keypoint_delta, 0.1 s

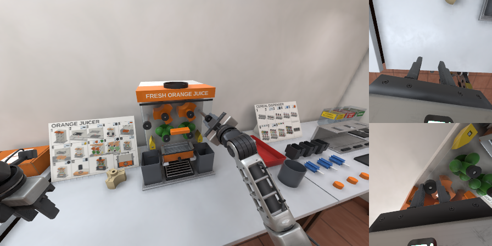R 105 208 486, -26 0 97, -61 78 -17, 29. L -367 346 188, -1 99 15, 100 0 10, 42. Base. Camera 538, 0 42 91, 100 0 0

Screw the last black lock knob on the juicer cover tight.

R500502500483521495517476505 L500500500 B500500500
